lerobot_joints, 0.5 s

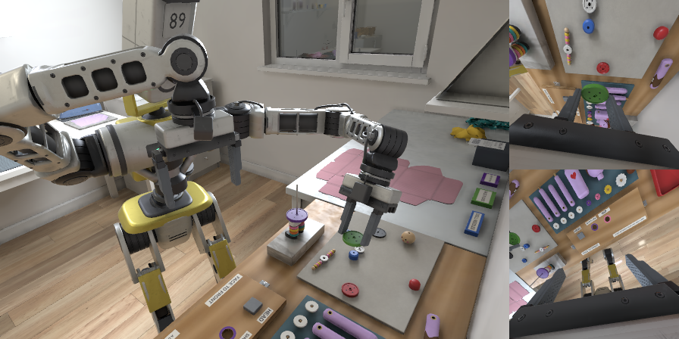R joints 129 17 -98 84 -53 98 -113, 402 -36 1106, 0 0 -100, 0 -100 0, 110. L joints 82 60 -73 91 -74 84 -52, 484 255 924, 6 -43 -90, 99 13 1, 45. Torso joints 327. Base. Camera 847 -198 1369, -77 45 -45, 53 85 -6
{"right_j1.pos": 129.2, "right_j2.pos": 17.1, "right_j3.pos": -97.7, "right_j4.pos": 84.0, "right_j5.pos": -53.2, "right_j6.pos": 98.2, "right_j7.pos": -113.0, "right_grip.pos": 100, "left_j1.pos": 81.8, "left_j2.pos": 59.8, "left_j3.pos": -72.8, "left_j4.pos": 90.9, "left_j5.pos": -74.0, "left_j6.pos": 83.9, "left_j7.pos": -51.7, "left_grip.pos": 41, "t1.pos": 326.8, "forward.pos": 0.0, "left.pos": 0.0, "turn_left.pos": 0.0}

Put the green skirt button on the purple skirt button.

{"right_j1.pos": 129.2, "right_j2.pos": 17.1, "right_j3.pos": -97.7, "right_j4.pos": 84.0, "right_j5.pos": -53.2, "right_j6.pos": 98.2, "right_j7.pos": -112.9, "right_grip.pos": 100, "left_j1.pos": 85.6, "left_j2.pos": 74.5, "left_j3.pos": -66.3, "left_j4.pos": 114.3, "left_j5.pos": -64.7, "left_j6.pos": 89.1, "left_j7.pos": -42.2, "left_grip.pos": 32, "t1.pos": 326.8, "forward.pos": 0.1, "left.pos": 0.0, "turn_left.pos": 0.0}
